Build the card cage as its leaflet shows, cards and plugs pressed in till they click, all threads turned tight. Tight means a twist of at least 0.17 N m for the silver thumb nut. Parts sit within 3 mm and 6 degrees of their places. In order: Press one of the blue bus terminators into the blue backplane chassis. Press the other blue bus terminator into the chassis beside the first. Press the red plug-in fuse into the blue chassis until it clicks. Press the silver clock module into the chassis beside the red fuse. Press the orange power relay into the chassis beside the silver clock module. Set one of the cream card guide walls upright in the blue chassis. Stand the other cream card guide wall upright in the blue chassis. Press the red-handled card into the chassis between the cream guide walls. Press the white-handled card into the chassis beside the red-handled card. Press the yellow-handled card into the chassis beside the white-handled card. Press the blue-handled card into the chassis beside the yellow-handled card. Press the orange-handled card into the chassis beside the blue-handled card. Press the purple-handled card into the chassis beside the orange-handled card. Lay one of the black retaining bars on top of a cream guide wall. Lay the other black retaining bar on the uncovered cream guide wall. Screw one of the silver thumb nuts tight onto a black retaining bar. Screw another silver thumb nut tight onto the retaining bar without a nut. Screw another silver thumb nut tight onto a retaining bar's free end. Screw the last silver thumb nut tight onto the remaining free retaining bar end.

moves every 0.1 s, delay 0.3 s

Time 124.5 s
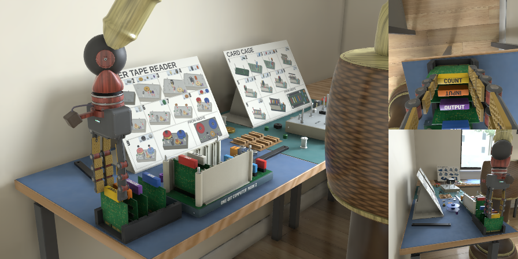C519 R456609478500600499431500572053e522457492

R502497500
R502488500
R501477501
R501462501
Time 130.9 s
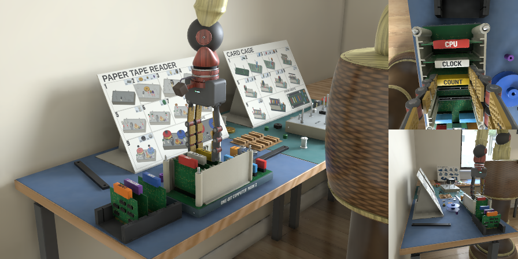C519 R506605520500600499428501569052e536435518

hold
R501497501
R501488501
R499478499500500500505
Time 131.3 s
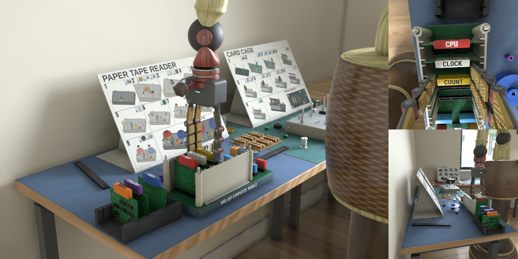C519 R506605520500600499428501569060e537435518

R490472492
R480473483500501500500
R468482474
R460492468500502500500
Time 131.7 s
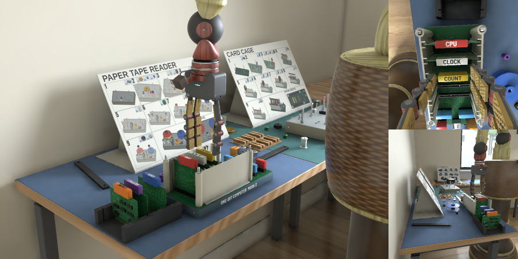C519 R505598519500600499428501569060e540429517

R457494467
R457489467
R462491470500501501500
R469499474500502501500
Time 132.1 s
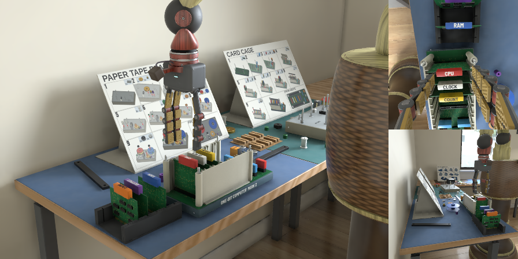C519 R489593506501600500429500571065e538430509

R481510484
R493516494
R501513500
hold
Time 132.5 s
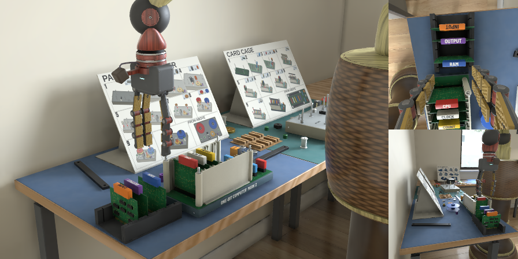C519 R475593496500600501431500572065e533436502

hold
hold
R501508501
R501518502499500501500
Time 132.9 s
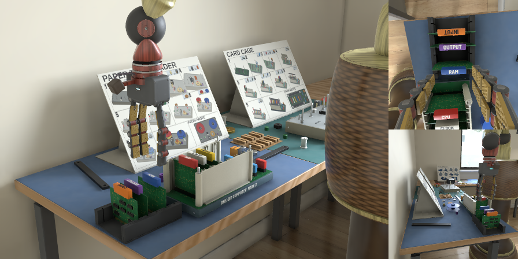C519 R475597496500600500431500572065e532438502

R502522502
R501519502
R501516501
R502513500
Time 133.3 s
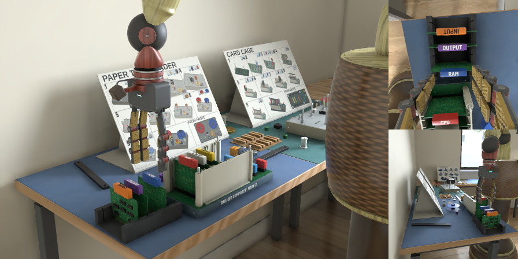C519 R475603496500600499431500572065e529443502

R502507500
hold
hold
hold
